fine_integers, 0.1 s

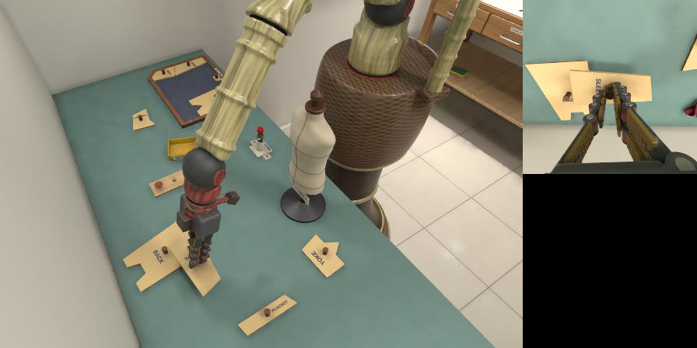R 755 286 91, 24 5 -97, -17 99 1, 12. Base. Camera 790 725 852, -29 -59 -75, -89 45 -1
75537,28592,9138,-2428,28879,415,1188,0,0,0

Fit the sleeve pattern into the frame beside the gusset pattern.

73223,21695,9146,-1434,28997,177,696,-3,-10,1
